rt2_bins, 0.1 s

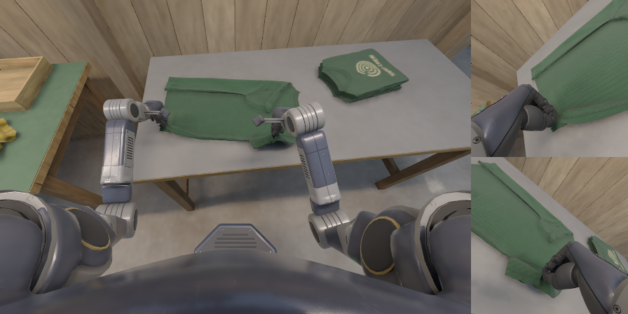R 481 -143 103, 2 0 -100, 100 1 2, 0, tips 14 40 125, 21 50 125, 2 49 126, -13 47 122, -28 49 109. L 568 299 50, 6 0 -100, -100 4 -6, 0, tips 15 -40 125, 21 -51 126, 4 -48 125, -13 -47 121, -28 -49 110. Base. Head 0 62. Camera 97 1 628, 47 0 -88, 0 -100 0

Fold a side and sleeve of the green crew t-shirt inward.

0 136 127 133 128 128 128 255 128 128 128 128 128 128 128 128 128 128 128 128 128 128 128 131 128 131 128 130 128 255 128 128 128 128 128 128 128 128 128 128 128 128 128 128 128 128 128 128 128 128
